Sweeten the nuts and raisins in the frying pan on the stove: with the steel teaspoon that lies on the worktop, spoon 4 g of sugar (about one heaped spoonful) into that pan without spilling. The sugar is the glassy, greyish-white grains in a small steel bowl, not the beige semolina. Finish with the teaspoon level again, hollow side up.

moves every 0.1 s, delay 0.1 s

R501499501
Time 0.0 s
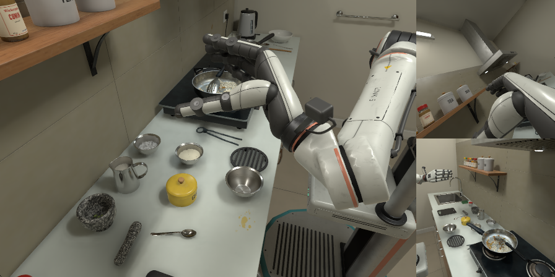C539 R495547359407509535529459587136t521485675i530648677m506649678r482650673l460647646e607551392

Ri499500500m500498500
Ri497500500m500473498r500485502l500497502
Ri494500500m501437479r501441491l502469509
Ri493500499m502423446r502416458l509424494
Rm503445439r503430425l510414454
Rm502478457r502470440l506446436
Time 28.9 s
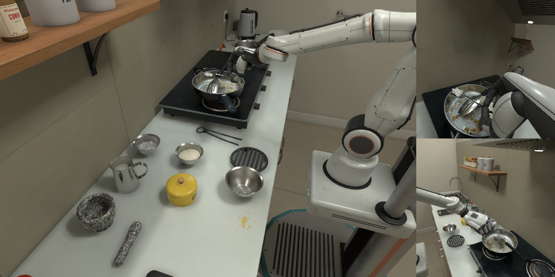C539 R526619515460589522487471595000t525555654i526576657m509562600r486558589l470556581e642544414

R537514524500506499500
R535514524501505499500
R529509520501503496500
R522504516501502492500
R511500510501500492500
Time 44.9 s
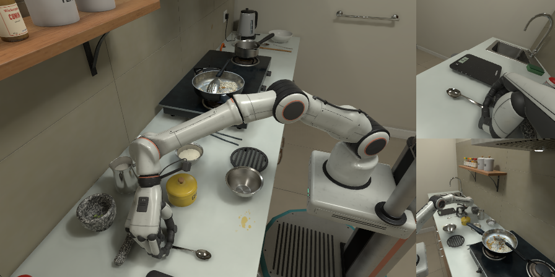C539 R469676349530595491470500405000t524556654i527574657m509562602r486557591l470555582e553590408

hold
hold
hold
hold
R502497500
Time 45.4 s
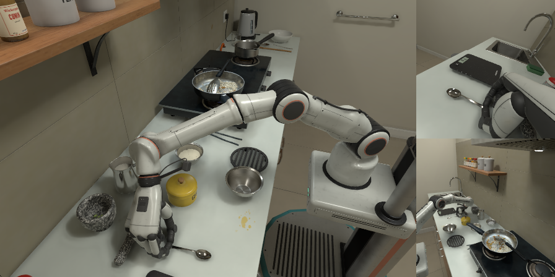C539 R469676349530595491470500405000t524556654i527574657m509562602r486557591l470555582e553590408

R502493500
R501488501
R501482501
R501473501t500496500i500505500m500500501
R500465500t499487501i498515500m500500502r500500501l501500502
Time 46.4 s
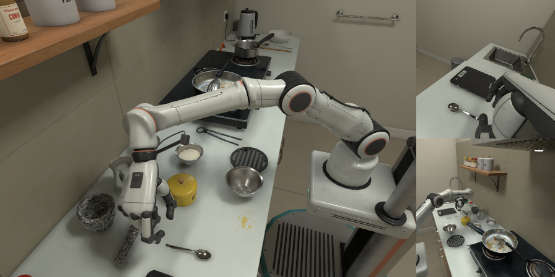C539 R469649349529595491470500405022t524536655i524597657m509562605r486557593l469555585e557583409

R502484500
R502492500
hold
hold
hold
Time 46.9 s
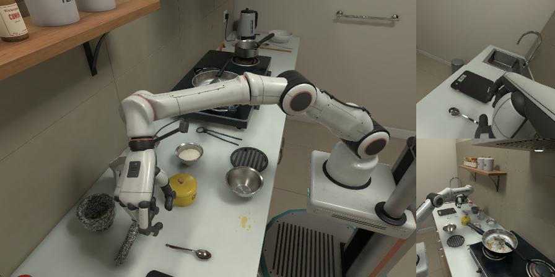C539 R470643349529595491470500405023t523535654i524597657m509562606r486557593l469555585e557583409

hold
hold
hold
hold
hold
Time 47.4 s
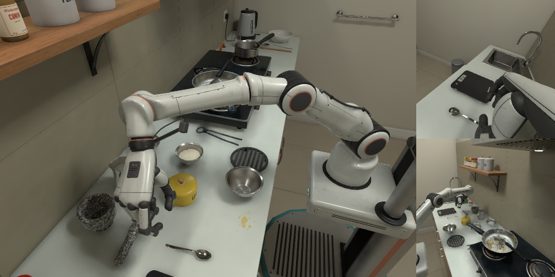C539 R470644349530595491470500404023t523535654i524597657m509562606r486557593l469555585e557583409

hold
hold
hold
hold
hold
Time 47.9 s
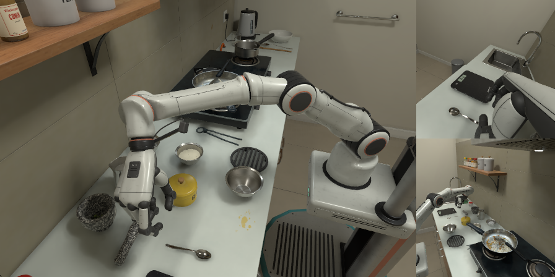C539 R470644349530595491470500404023t523535654i524597657m509562606r486557593l469555585e557583409

hold
hold
hold
hold
hold
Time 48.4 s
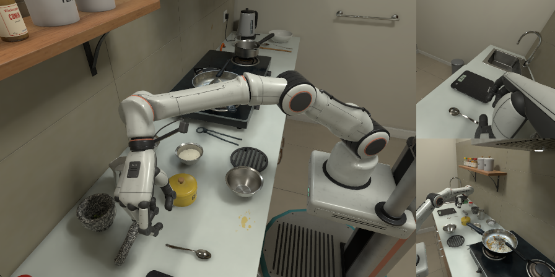C539 R470644349530595491470500405023t523535654i524597657m509562606r486557593l469555585e557583409

done
